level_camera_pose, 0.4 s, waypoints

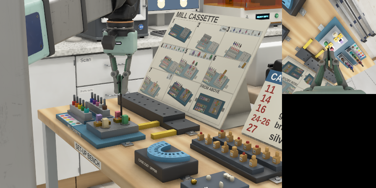R -50 272 1099, 0 100 -2, -98 0 20, 3. Camera 390, 0 25 97, 100 1 0
R488568525500600498402500520003

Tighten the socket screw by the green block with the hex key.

R488566525501600499415500447000
